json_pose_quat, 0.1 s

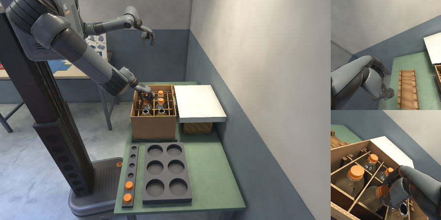R 412 84 196, 3 -1 -100, 99 -15 3, 28, tips 17 24 124, 25 68 125, 6 68 125, -14 43 56. L 478 400 452, 1 0 -100, -90 -43 -1, 44, tips 17 -16 124, 26 -77 124, 6 -77 125, -13 -40 66. Base. Camera 333 -850 832, 17 77 -61, 98 -21 1
{"right": {"position": [0.412, 0.084, 0.196], "rotation": [0.013, 0.759, 0.650, 0.008], "gripper": 0.028, "thumb": [0.017, 0.024, 0.124], "index": [0.025, 0.068, 0.125], "middle": [0.006, 0.068, 0.125], "ring": [-0.014, 0.043, 0.056]}, "left": {"position": [0.478, 0.400, 0.452], "rotation": [0.003, -0.845, 0.535, -0.002], "gripper": 0.044, "thumb": [0.017, -0.016, 0.124], "index": [0.026, -0.077, 0.124], "middle": [0.006, -0.077, 0.125], "ring": [-0.013, -0.040, 0.066]}, "base": [0.000, 0.000, 0.000]}

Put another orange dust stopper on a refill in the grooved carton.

{"right": {"position": [0.412, 0.084, 0.200], "gripper": 0.013, "thumb": [0.019, 0.041, 0.120], "index": [0.024, 0.058, 0.123], "middle": [0.006, 0.059, 0.121], "ring": [-0.013, 0.042, 0.057]}, "left": {"position": [0.478, 0.400, 0.453], "gripper": 0.045, "index": [0.027, -0.077, 0.124], "middle": [0.006, -0.078, 0.124]}}
